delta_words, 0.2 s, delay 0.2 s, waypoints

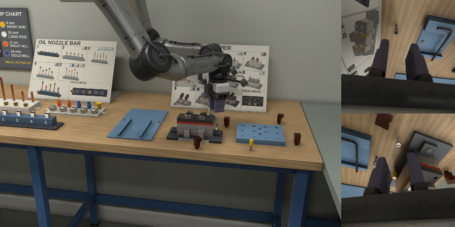R 173 478 1321, -1 100 -1, 32 0 -95, 30. L 163 482 1515, 0 100 0, -19 0 -98, 30. Base. Camera 573, 0 36 93, 100 0 0

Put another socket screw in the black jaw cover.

R right 1 down 16 tipaway 0 L left 1 down 12 away 4 cw 1 B500500500
